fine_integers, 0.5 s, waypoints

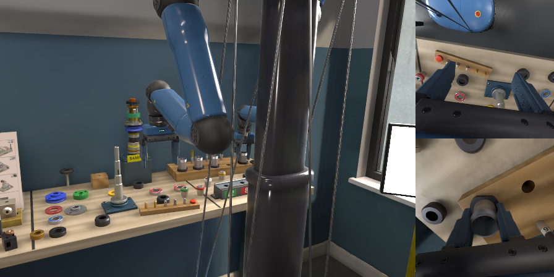R 548 -330 74, 0 0 -100, 36 93 0, 40. L 202 225 222, 0 0 -100, 0 100 0, 94. Base. Camera -770 557 548, 86 -45 -24, -46 -89 2
54794,-33014,7415,5770,30860,-7,3971,20232,22483,22204,0,-31409,-2,9400,0,0,0

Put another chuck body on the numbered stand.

54815,-33018,8789,5773,30905,84,0,20262,22465,22184,0,-31405,-5,9400,-26,26,-1
